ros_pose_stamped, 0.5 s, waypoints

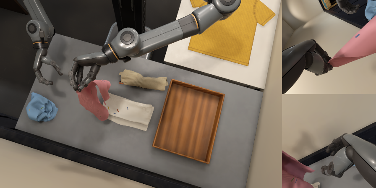R 588 -104 257, 38 82 -43, 91 -42 0, 43, tips 17 17 123, 26 76 125, 6 77 125, -15 77 121. L 627 104 495, 98 -7 -17, 7 100 0, 0, tips 14 -43 123, 24 -50 125, 6 -51 125, -13 -48 121. Base. Camera 721 349 1165, -19 -6 -98, -30 95 0
right_pose: {position: {x: 0.5877, y: -0.1038, z: 0.2574}, orientation: {x: -0.713, y: -0.454, z: -0.450, w: 0.289}}
right_gripper: {position: 0.0433}
right_thumb: {thumb_x: 0.0169, thumb_y: 0.0170, thumb_z: 0.1234}
right_index: {index_x: 0.0262, index_y: 0.0765, index_z: 0.1245}
right_middle: {middle_x: 0.0056, middle_y: 0.0771, middle_z: 0.1248}
right_ring: {ring_x: -0.0153, ring_y: 0.0769, ring_z: 0.1206}
left_pose: {position: {x: 0.6275, y: 0.1042, z: 0.4953}, orientation: {x: 0.029, y: 0.765, z: -0.023, w: 0.642}}
left_gripper: {position: 0.0000}
left_thumb: {thumb_x: 0.0140, thumb_y: -0.0430, thumb_z: 0.1227}
left_index: {index_x: 0.0237, index_y: -0.0500, index_z: 0.1248}
left_middle: {middle_x: 0.0056, middle_y: -0.0508, middle_z: 0.1250}
left_ring: {ring_x: -0.0126, ring_y: -0.0478, ring_z: 0.1212}
base: {forward: 0.0000, left: 0.0000, turn_left: 0.000}

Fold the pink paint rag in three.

right_gripper: {position: 0.0432}
right_thumb: {thumb_x: 0.0170, thumb_y: 0.0167, thumb_z: 0.1234}
right_index: {index_x: 0.0267, index_y: 0.0765, index_z: 0.1245}
right_middle: {middle_x: 0.0056, middle_y: 0.0773, middle_z: 0.1248}
right_ring: {ring_x: -0.0156, ring_y: 0.0769, ring_z: 0.1206}
left_pose: {position: {x: 0.6275, y: 0.1042, z: 0.4954}, orientation: {x: 0.029, y: 0.766, z: -0.024, w: 0.642}}
left_thumb: {thumb_x: 0.0197, thumb_y: -0.0663, thumb_z: 0.1119}
left_index: {index_x: 0.0228, index_y: -0.0327, index_z: 0.1169}
left_middle: {middle_x: 0.0056, middle_y: -0.0426, middle_z: 0.1208}
left_ring: {ring_x: -0.0130, ring_y: -0.0477, ring_z: 0.1213}
base: {forward: 0.0002, left: 0.0000, turn_left: 0.000}
